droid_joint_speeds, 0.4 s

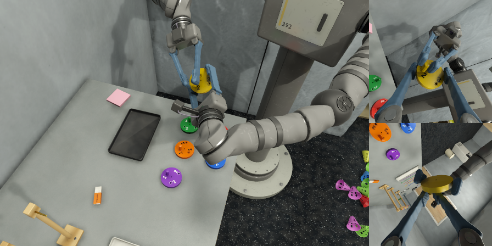R joints 56 66 -47 129 -120 50 -148, 542 -146 330, 62 67 -41, -49 74 46, 10. L joints 76 0 -66 40 -79 126 -79, 503 -134 314, -72 -68 -13, -49 37 79, 72. Camera 982 185 873, -46 -37 -80, -62 78 -1

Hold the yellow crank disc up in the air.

[0.01, -0.01, 0.01, -0.02, 0.02, 0.00, -0.01, 1.00, 0.00, 0.00, 0.00, 0.01, 0.00, -0.01, 0.00, 0.32]
